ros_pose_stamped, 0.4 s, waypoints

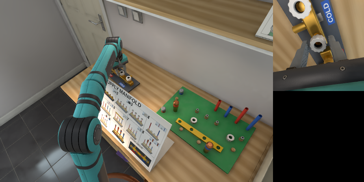R 613 538 80, 0 0 -100, -99 15 0, 43. Base. Camera 269 -177 833, 32 54 -78, 76 -64 -13
pose: {position: {x: 0.6127, y: 0.5378, z: 0.0796}, orientation: {x: 0.653, y: -0.757, z: 0.001, w: 0.001}}
gripper: {position: 0.0429}
base: {forward: 0.0000, left: 0.0000, turn_left: 0.000}

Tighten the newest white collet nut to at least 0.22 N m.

pose: {position: {x: 0.6133, y: 0.5379, z: 0.0789}, orientation: {x: 0.934, y: -0.357, z: 0.002, w: 0.001}}
